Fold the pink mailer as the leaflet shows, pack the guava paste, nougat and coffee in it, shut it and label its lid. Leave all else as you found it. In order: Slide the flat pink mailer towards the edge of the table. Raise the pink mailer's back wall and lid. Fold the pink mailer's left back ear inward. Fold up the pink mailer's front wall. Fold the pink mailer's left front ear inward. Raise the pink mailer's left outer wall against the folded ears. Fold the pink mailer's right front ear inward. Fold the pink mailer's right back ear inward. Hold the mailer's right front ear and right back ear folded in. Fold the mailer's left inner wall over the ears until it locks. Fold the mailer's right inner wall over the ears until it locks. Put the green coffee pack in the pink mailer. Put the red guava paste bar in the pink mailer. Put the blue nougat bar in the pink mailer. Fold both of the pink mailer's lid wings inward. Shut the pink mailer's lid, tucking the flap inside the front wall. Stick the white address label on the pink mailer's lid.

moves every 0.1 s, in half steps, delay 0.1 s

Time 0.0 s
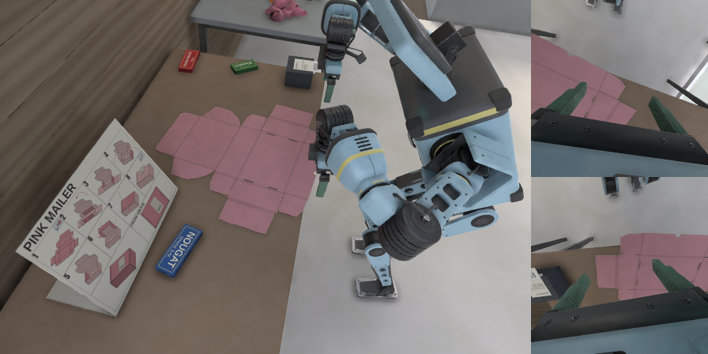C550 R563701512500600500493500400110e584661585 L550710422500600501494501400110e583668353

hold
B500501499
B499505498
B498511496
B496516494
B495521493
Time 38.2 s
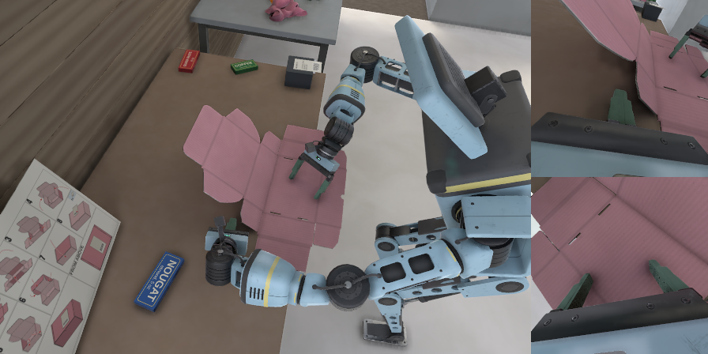C550 R545747443457581460431499573100e596690535 L490744407510542590599500489000e559709339

L510506498494502500500
L528502499500502503500
L548494498509502503500e526510428
L561482499519504504500
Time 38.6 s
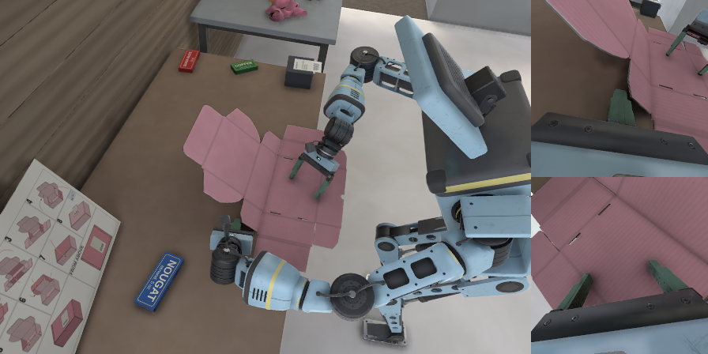C550 R545747443457581460431499573100e596690535 L495744407510543590599501488000e561710334

L567474505524504503500
L568474512518502501500
L567480519
L558484535
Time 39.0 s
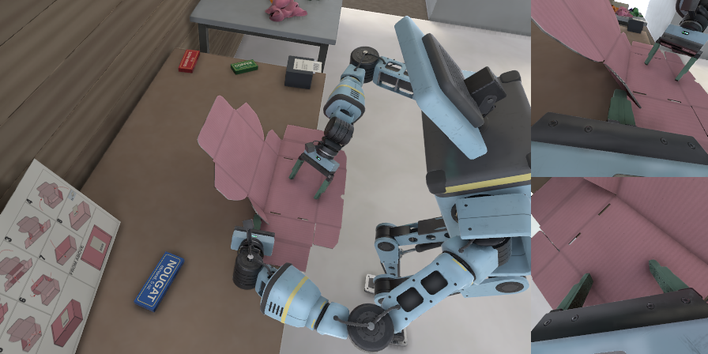C550 R545747443457581461431499573100e596690535 L510738408511531594599505487000e569713318

L544488552
L528498564
L514506570
L500514568
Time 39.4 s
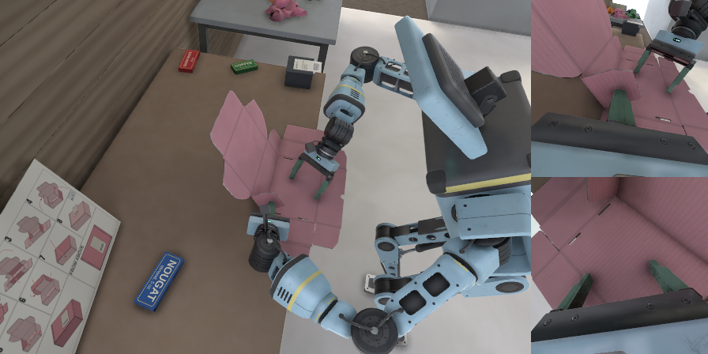C550 R545747443457581460431499573100e596690535 L519736420511531594599505487000e571714316

L492518561
L492516541
L494508519501500501500
L495500493
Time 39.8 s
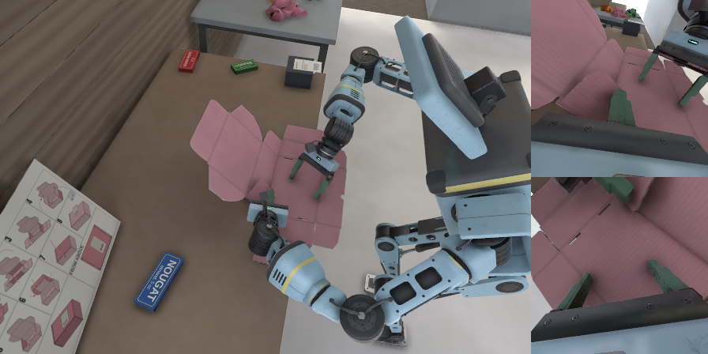C550 R545747443457581460431499573100e596690535 L518739431512531594599505486000e567716324

L500494473e506488479
L501486446500500503500
L503478426
L511478415504502501500
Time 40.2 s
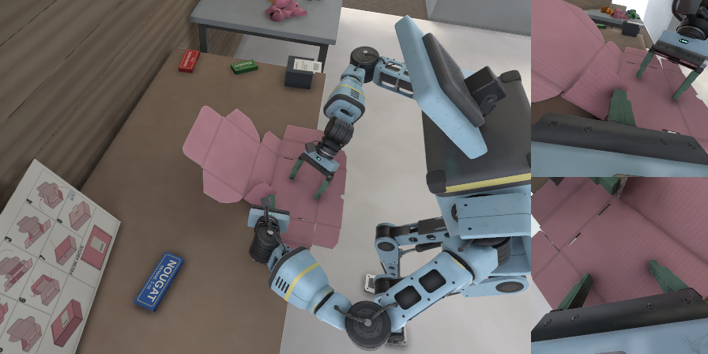C550 R545747443457581460431499573100e596690535 L519736423511531594599507486000e569714320

L519480414507502498500
L523486423507500495500
L522490438508500494500
L513496466507500495500
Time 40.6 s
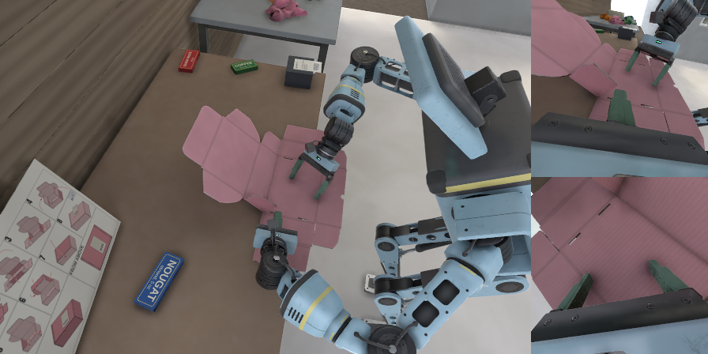C550 R545747443457581460431499573100e596690535 L523732405511526596599506487000e578712307

L504500487
hold
hold
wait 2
R499514499 L511504500500500500540
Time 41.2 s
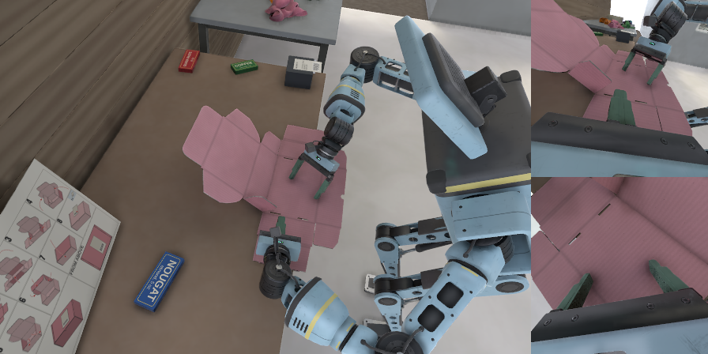C550 R545747443457581460431499573100e596690535 L525732402512524596599505487000e581712303

R497502500503496494500 L528506499501498499540
R486492509511482491500 L558506499504498498540
R471482520519468488460 L585506500506498497540e546488456
R460484526525456485460 L591508499506498497540e549484456
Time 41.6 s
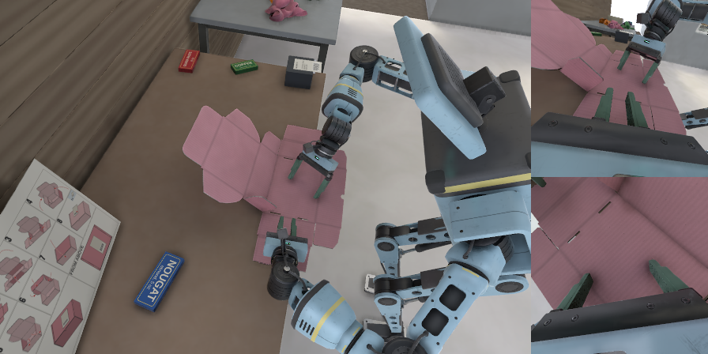C550 R543747443462584462427498569100e595687534 L532732402511523597599505488030e585712299

R457492529529450483464 L585508500506498497540e549488461
R459500530529448483500 L588508499507498495540e548486466
R462506530528450485500 L598508501507498495534
R470514524522462488500 L605510499508498497500
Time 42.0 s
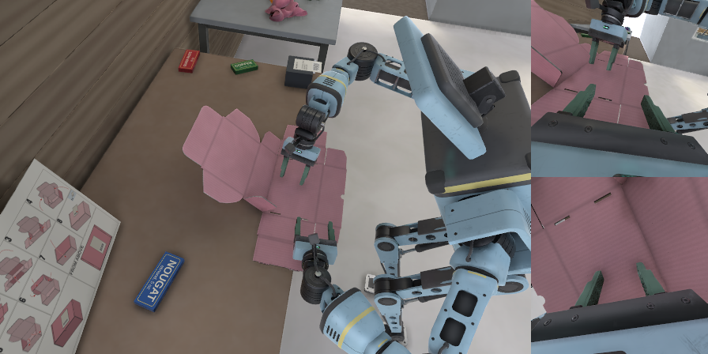C550 R534745450486595471408498538058e589681525 L551734402509518598599503490088e596709290

R483524512513480495500 L606508500508498497500
R496530504 L605510502507496495500
R499528501 L599512505508496497500
R500528500 L584520512511496500500
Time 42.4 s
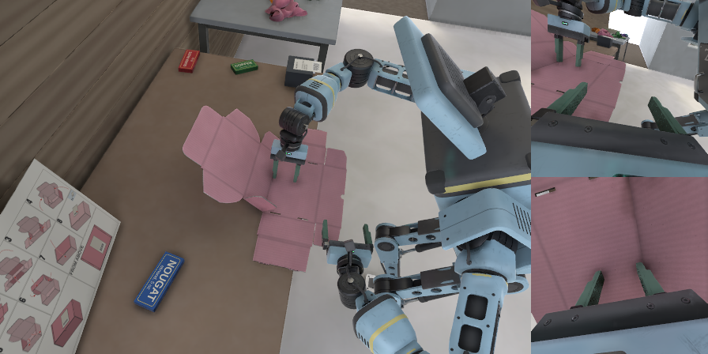C550 R530748453495598480402500521058e586683518 L575736402507512599600501493108e607704284

L563530523514492499500
L543542527515492498500
L526554522510494498500e515562516
L503554517506496500500e505552518
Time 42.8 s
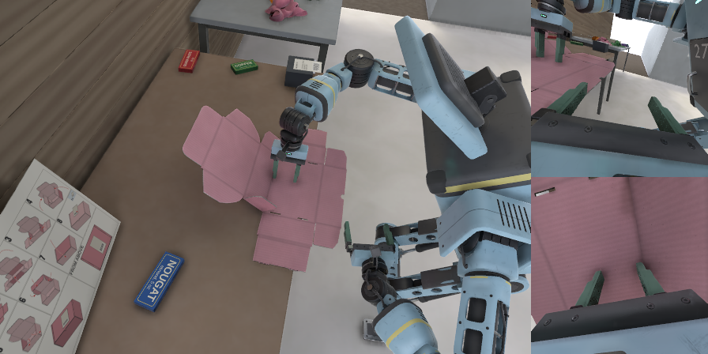C550 R530748453495598480402500521058e586683518 L590743406502502600600500498108e613711284

L481542515
L465520514
L462490511
R500528500 L461464510
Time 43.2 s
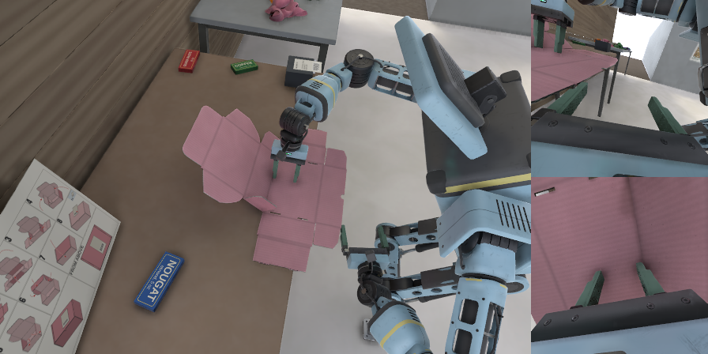C550 R530748453495598480402500521058e586683518 L588751409500499600600500500106e613720288

L465446511
L461442513497502500500
L458444513497502500500
L454454512492504500500
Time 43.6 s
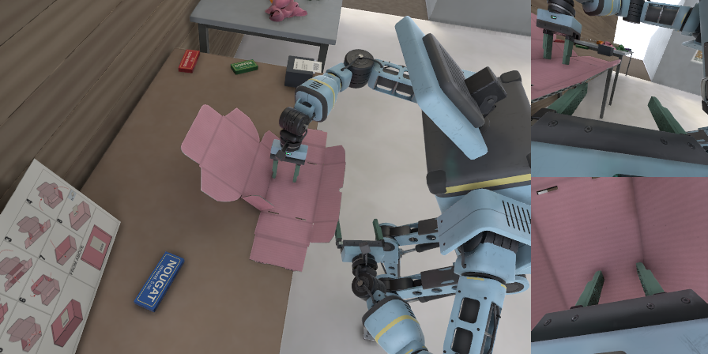C550 R530748453495598480402500521058e586683518 L582742411499500600600500501107e609716287

L449466510483508501500
L447476508476510502500e449458510
L449486505472514504500e451464515
L449496502469516504500e450468519
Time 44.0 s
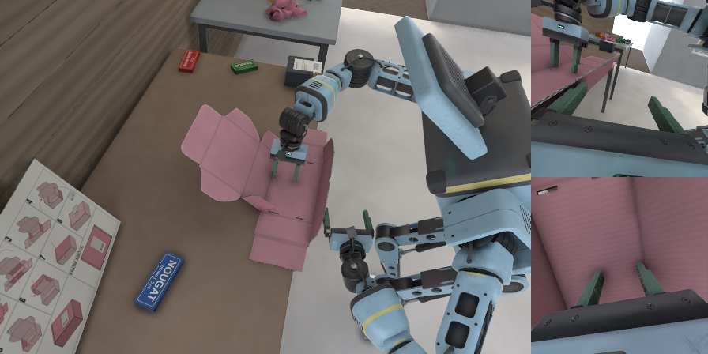C550 R530748453495598480402500521058e586683518 L572734412504512599600499496107e599708289

L449502499468516505500e451474523
L452510499469516507500
L456512497476512505500
R503532500 L467510500487506502500
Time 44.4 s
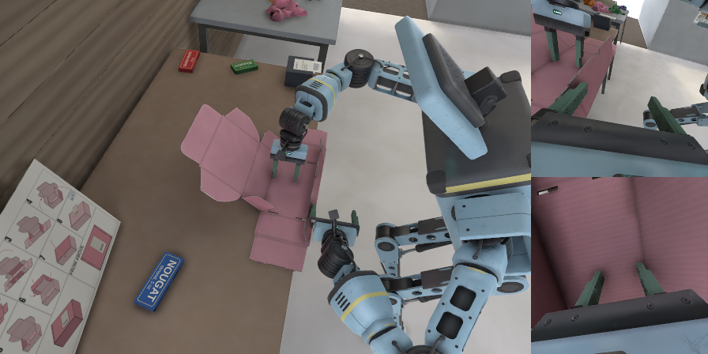C550 R530748453495598480402499521058e586683518 L563734413516535592598500482107e589703294

L479508499
hold
L494502500506492500500
L514496499518484498500
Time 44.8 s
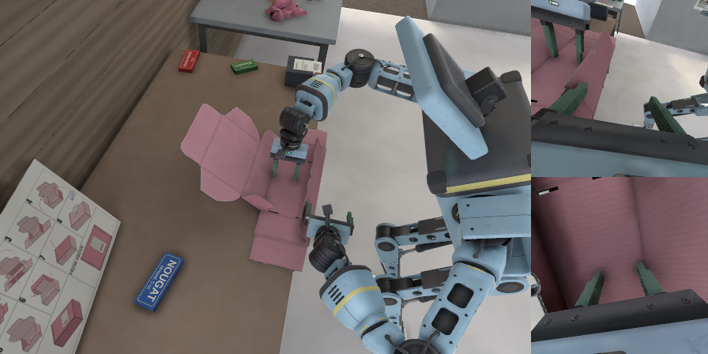C550 R530747453495598480402499521058e586683518 L561734413520540590598500478107e586702296

L530494500528480496500
L535498500531480496500
L538502497530482495500
L541506494528486496500e550528481
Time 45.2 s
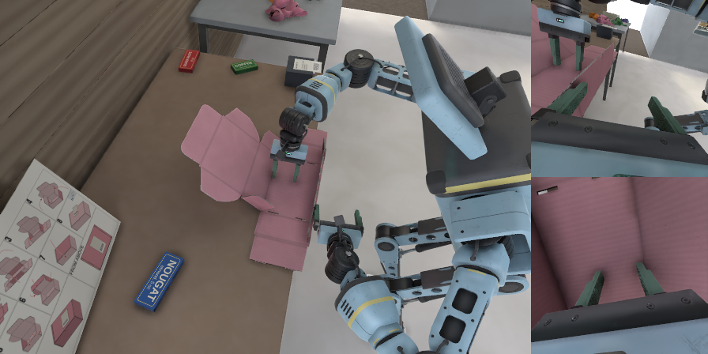C550 R530748453495598480402499521058e586683518 L568733413509522597600501490107e595706290

L537514475518494498500e547506478
L531520449506502500500
L513518430489510500500
L494516424475516501500
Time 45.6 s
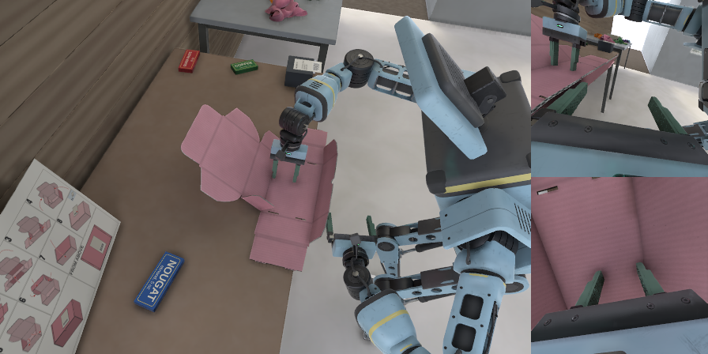C550 R530748453495598480402500521058e586683518 L576736406504509600600501496108e606707285

L488512440477514501500
L489508465486508501500
L492504485492504500500
hold
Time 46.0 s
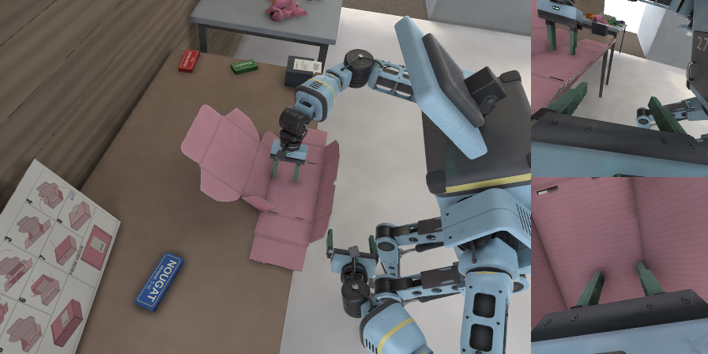C550 R530748453495598480402499521058e586683518 L575738394513523596599500487108e609697282

hold
hold
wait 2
L499500504
hold
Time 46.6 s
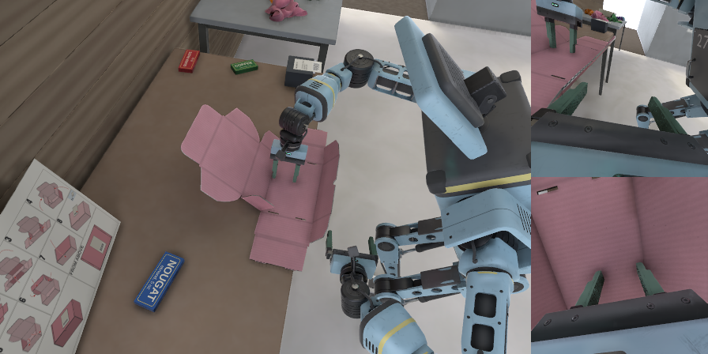C550 R530748453495598480402500521058e586683518 L575738393513525596599500486108e609696282

hold
hold
L493504499500502500500
L485506502
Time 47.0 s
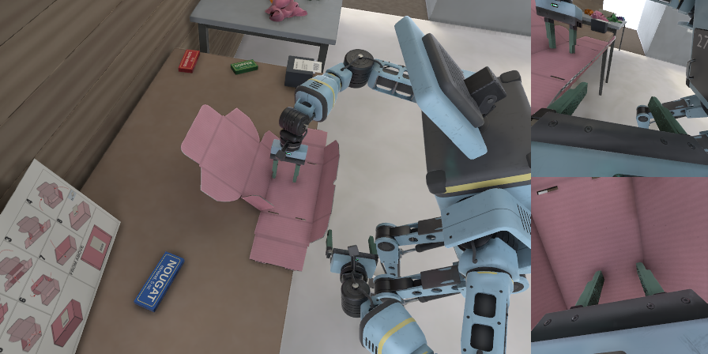C550 R530748453495598480402500521058e586683518 L575738394513525596599500486108e609697282

L468504511501502499500
L451500520501502499500
L442494533500502500500
L442490545
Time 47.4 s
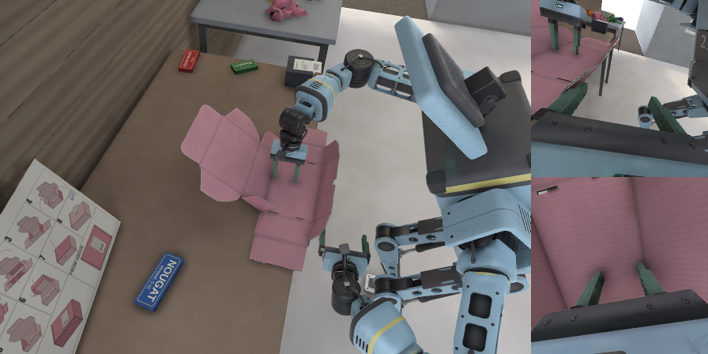C550 R530748453495598480402499521058e586683518 L569739396515524596599500484108e605702284

L455494557
L471500566
L493506570
L510510569e462520533
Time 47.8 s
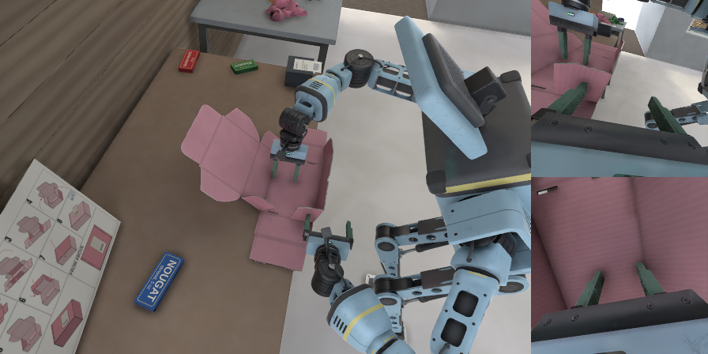C550 R530748453495598480402499521058e586683518 L560737407516524596599500484108e594711292

L522512559
L526512543
L518510525
L507506507
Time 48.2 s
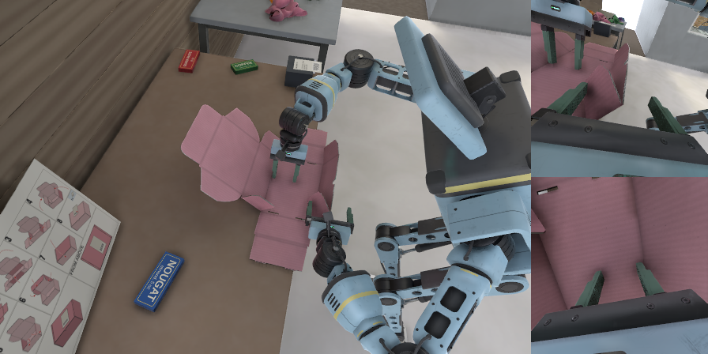C550 R530748453495598480402500521058e586683518 L564739420515524596599500484108e588715298

L494502483
L483498460501500499500
L473496434503500500500
L471494416506498500500
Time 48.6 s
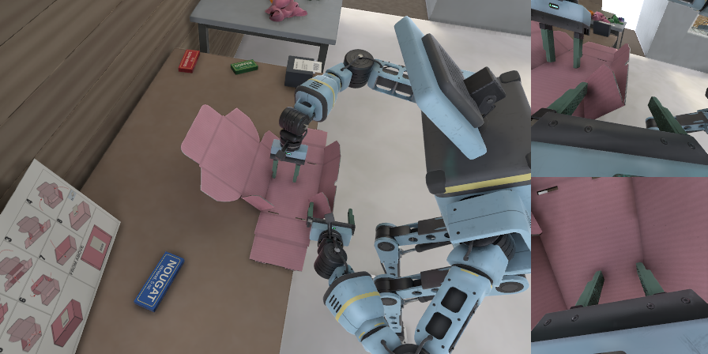C550 R530748453495598480402500521058e586683518 L563739417515524596599500484108e590714296

L481492406511496497500
L495494403515494498500
L512508408515494498500
L521526419515494498500
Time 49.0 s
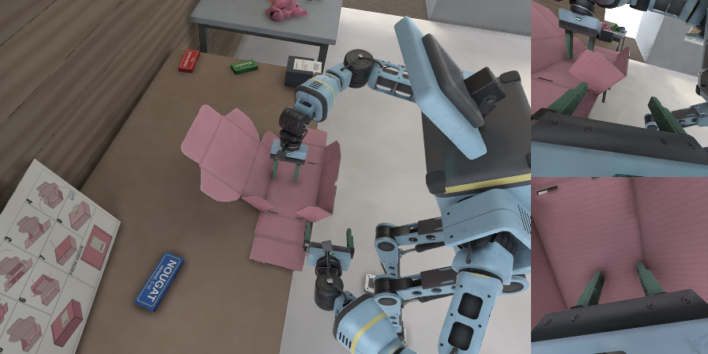C550 R530748453495598480402499521058e586683518 L560738397513516598599500487108e602708287

L516552444513496498500
L504570469507498498500
L486560492e489536515
L470534505e482530516
